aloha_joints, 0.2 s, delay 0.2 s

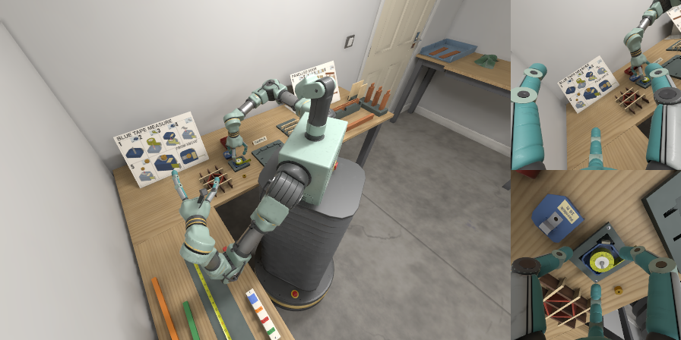R joints 91 34 -107 105 -120 88 55, 476 -153 65, -1 0 -100, -99 17 1, 75, tips 0 -46 147, 39 23 147, -39 23 146. L joints 21 32 58 135 -111 122 -136, 340 321 373, 66 -75 -7, -75 -66 3, 142, tips 0 82 147, 71 -41 147, -71 -41 147. Torso joints 424. Base. Camera -97 663 979, 33 -60 -73, -89 -45 -3
[0.367, 0.565, 1.012, 2.355, -1.938, 2.133, -2.380, 1.00, 0.000, 0.082, 0.147, 0.071, -0.041, 0.147, -0.071, -0.041, 0.147, 1.580, 0.588, -1.866, 1.825, -2.087, 1.538, 0.960, 0.53, 0.000, -0.046, 0.147, 0.039, 0.023, 0.147, -0.039, 0.023, 0.146, 0.424, 0.000, 0.000, 0.000]

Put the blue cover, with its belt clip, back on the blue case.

[0.367, 0.565, 1.012, 2.355, -1.938, 2.133, -2.380, 1.00, 0.000, 0.082, 0.147, 0.071, -0.041, 0.147, -0.071, -0.041, 0.147, 1.622, 0.553, -1.926, 1.561, -1.947, 1.476, 0.212, 0.53, 0.000, -0.045, 0.147, 0.039, 0.023, 0.147, -0.039, 0.023, 0.146, 0.424, 0.000, 0.000, 0.000]
